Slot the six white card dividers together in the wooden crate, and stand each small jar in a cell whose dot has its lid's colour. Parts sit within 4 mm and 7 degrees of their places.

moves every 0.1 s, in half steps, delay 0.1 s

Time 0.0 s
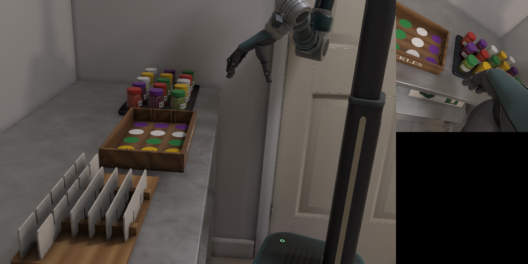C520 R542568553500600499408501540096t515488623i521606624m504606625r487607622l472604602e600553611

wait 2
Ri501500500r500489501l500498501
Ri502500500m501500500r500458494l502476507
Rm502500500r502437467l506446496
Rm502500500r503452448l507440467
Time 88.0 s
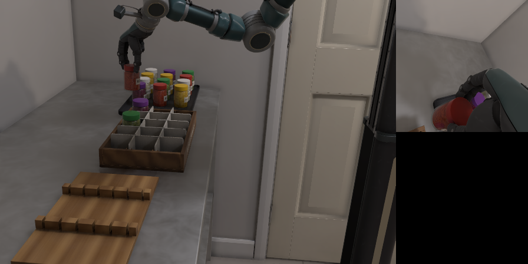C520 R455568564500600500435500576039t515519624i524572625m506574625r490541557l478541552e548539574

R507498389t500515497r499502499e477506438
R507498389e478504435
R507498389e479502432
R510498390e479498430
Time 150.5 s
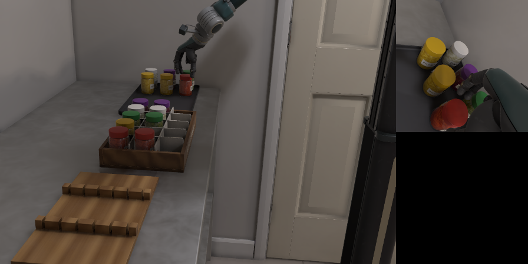C520 R495589638500600500436500577055t515512624i524582626m506582626r491540566l479539560e575488626

hold
hold
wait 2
Rt500505500i500495500m500495500
hold
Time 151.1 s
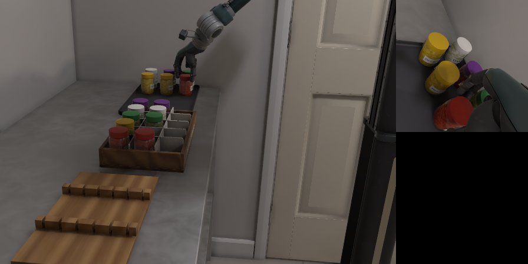C520 R495591638500600500436500577055t515512624i524582626m506582626r491540566l479539560e575488626

Rt500505500i500495500m500495500
Rt500504500i500494500m500494500
Rt500504500i500494500m500494500
Rt500499500i500494500m500500499
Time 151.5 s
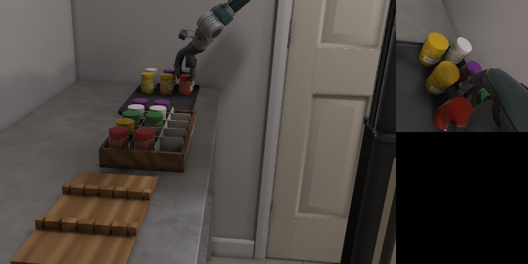C520 R495591638500600500436500577042t515518625i524574626m506575626r491540566l479539560e575488626

Rt500503499i499498499m500498499
Rt501509499i499497499m500496499r500500498l500500499
Rt501515498i499495499m500493499r500500497l501500497
Rt501516497i499493499m500493498
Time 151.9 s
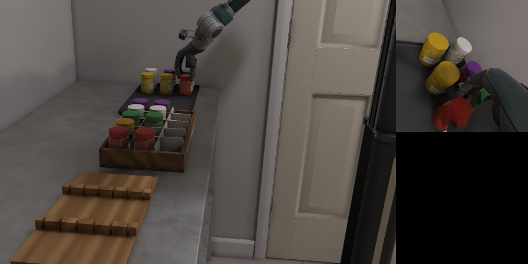C520 R495591638500600500436500577041t515517624i524573625m506574625r491540566l478539559e575488626

R503484498i499492499m500492498r499500497l501501497
R502460499r499500497
R502430499m500491498r500500497l500500498
R502402496i499492498r500500497l500500498
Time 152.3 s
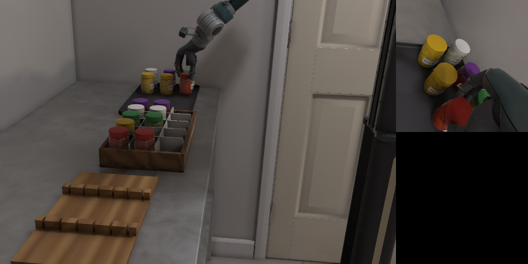C520 R495588638500600500436500577039t515519624i524572626m506574625r490540562l479540556e576487626

R502402474
R501428437r500501497l500501498
R499460406500498500500
R497484391
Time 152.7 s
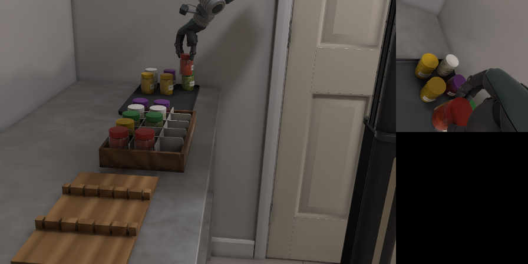C520 R495570632500600500436500577039t515518624i524572625m506573625r490541559l479540553e583480628

R497496384m500492498r500501498l500501498
R498500383e456522491
R499500385
R498498386r499501499
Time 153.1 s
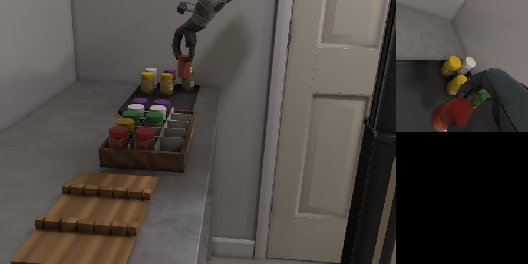C520 R494568605500600500436500576039t515518624i524572625m506573626r490542556l478542551e573485626

R499500385
R499498385
R499498385
R498498383e428542457
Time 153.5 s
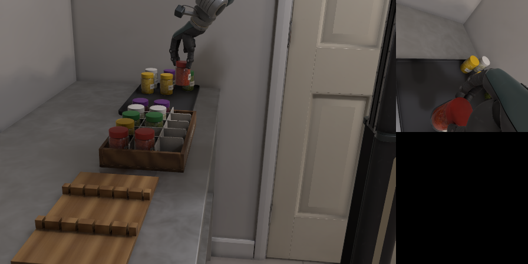C520 R493568581500600500435500576039t515518624i524572625m506573626r490543556l478542551e559494620

R498498383e425540449
R498498386e425540442
R499498385e429544434
R499498385e432544428
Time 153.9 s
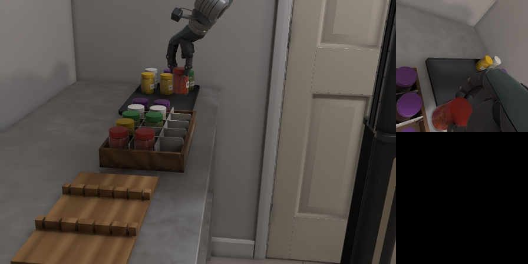C520 R492568559500600501435500576039t515518624i524572625m506573626r490543556l478542551e547501611

R499498385e436542420
R499498385e439538413
R499498385497502499500e445534407
R499500385e451530403
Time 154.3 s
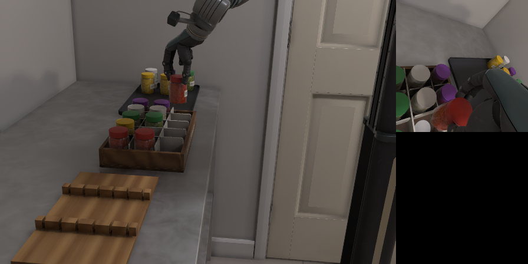C520 R491568532500600501435500576039t515518624i524572625m506573626r490543556l478542551e529513588

R498500386500500500500e456524399
R499498385e455508398
R500498386e454492396
R499496387e458482395
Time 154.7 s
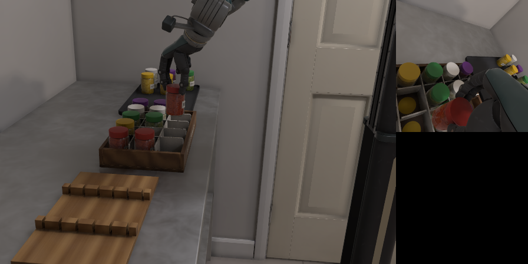C520 R490568510500600500436500577039t515518624i524572625m506573626r490543556l478542551e522516571

R499498399e471486406
R501498422e484492426
R501498451t500515497i500494499m499492497r500501500e491496455
hold
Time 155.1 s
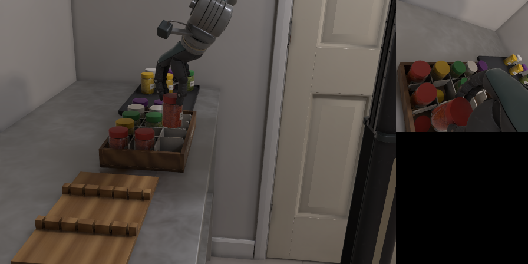C520 R490568488500600501436499577039t515518624i524572625m506573626r490543556l478542551e514513549

R502498496
hold
hold
R499516506
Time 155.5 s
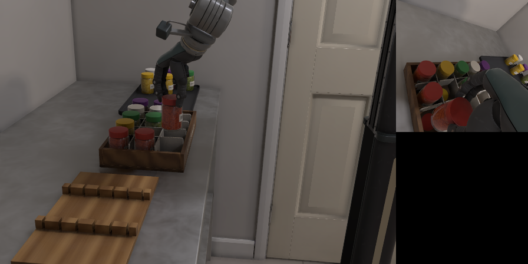C520 R490568487500600500436500577039t515518624i524572625m506573625r490543556l478542551e514513549

R497532509
R497546507
R498550501
R502556499
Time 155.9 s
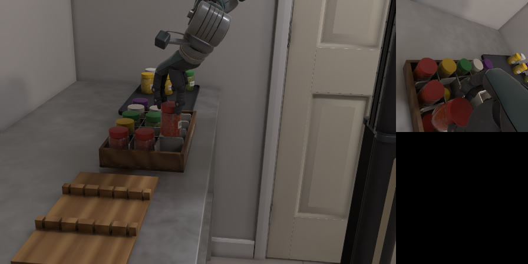C520 R489575488500600500436500577039t515518624i524572625m506573625r490543556l478542551e517517549

R502556499e512516492
R503548498e509512492
R502536499e507510493
R502524499
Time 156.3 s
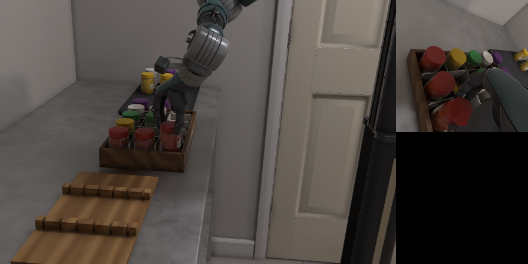C520 R489587488500600500436500577039t515518624i524572625m506573625r490543556l478542551e519520548

R502514499
R502508499
R502506499
hold
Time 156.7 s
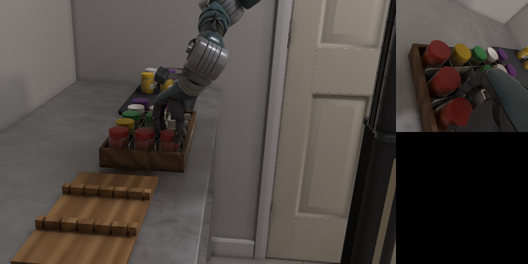C520 R489590488500600500436500577039t515518624i524572625m506573625r490543556l478542551e520521547

hold
Rt500511498i499495499m500494498
R502500499t500504500i500498500m500498500
Rt500499500i500501500m500501500
Rt500499500i500502500m500501500
Rt500499500i500502500m500502500
R503496501t500498500i500503500m500502500
R503476501t500495500i500507500m500506500r500499501l500499501
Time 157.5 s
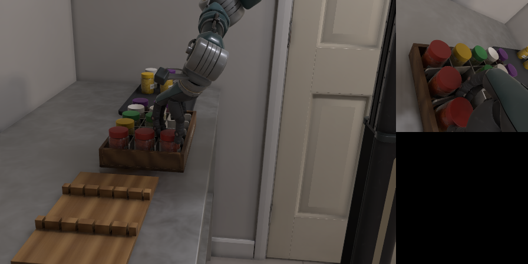C520 R489590488500600500436500577044t515516624i524574625m506575625r490543556l478542551e520521547

R502454503t500495500i500507500m500506500r500499502
R500444524t500498500r500498506l500499504
R497448553r500499504e487472559
R494470581i499501500r500499507l501499506e495472583
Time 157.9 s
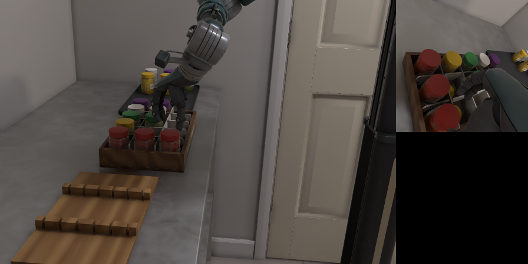C520 R488579494500600500436500577054t515512624i524581625m506581625r490541561l478540554e517517555

R492490599e509478595
R492500607m501500500r500499503l501499504e518480599
R494502605r500500501e524478597
R494504605r500500501e529476594
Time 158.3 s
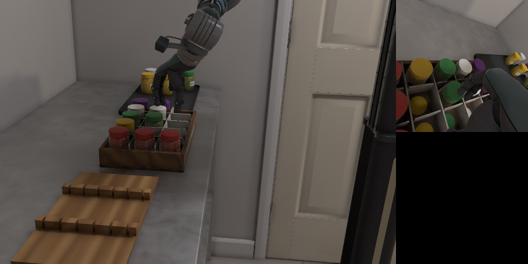C520 R487578513500600500436500577055t515512624i523582625m506581625r490540565l479539559e519513570

R493504604e533472589
R493502604e538470585
R493500604e542470580
R493502604e546470575
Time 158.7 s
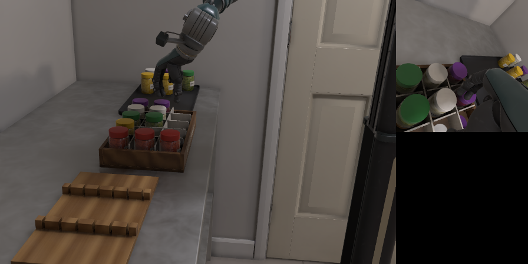C520 R485579539500600500436500577055t515512624i523582625m507581625r490540566l479539560e529506594

R493502604e550468570
R491502605e551466565
R491500605e552468559
R491500605e553470553
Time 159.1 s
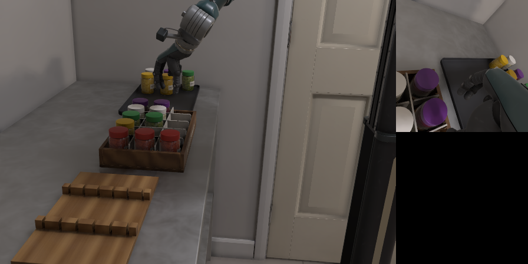C520 R483580562500600500436500577055t515512624i523582625m507581625r490540566l479539560e540499608

R493502604e554472548
R493502604e552472542
R494500605e548472535
R493500604e545474530
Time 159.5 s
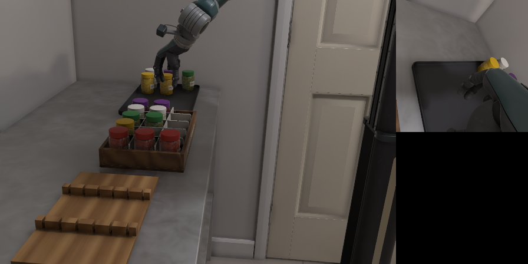C520 R482581583500600500436501577055t515512624i523582625m507581625r490540566l479539560e549494615

R493500604e541480525
R493502604e536480521
R494502605
R494500605
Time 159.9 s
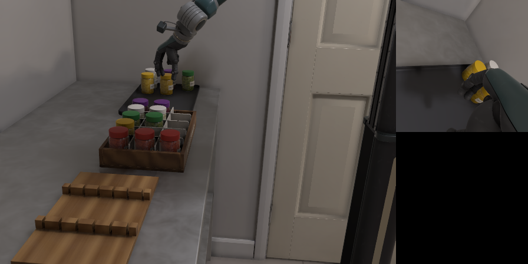C520 R480582609500600499436501577055t515512624i523582625m507581625r490540566l479539560e559488622

R493500604
R493500601
R496500597
R497500577
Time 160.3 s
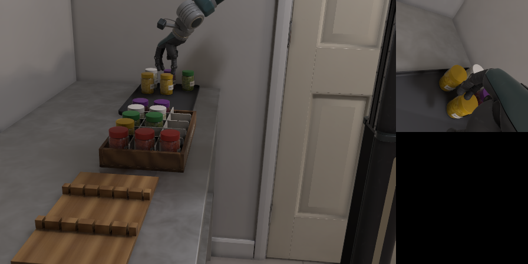C520 R478582631500600499436501577055t515512624i523582625m507581625r490540566l479539560e563487623

R496500555e494496499
R499498527
R500496507
hold
